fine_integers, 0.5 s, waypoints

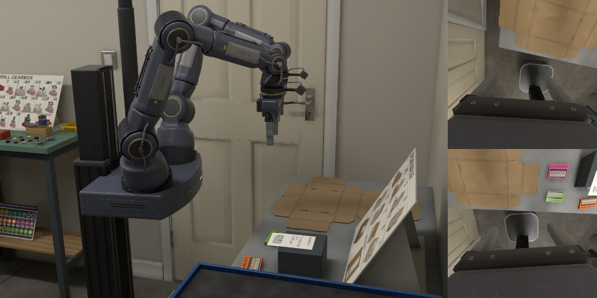R 440 -63 271, 0 2 -100, 0 -100 -2, 106. L 427 250 268, -1 -2 -100, 0 -100 2, 105. Base. Camera 628 -1630 684, -20 94 -28, 98 20 -3
44035,-6284,27123,-31187,-7,-1,10639,42652,25014,26807,31182,-7,-80,10486,0,0,0

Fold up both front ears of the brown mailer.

43567,-8360,14339,-30763,-8,-17,4967,43209,22065,14322,30797,-2,-10,5023,-1,0,0
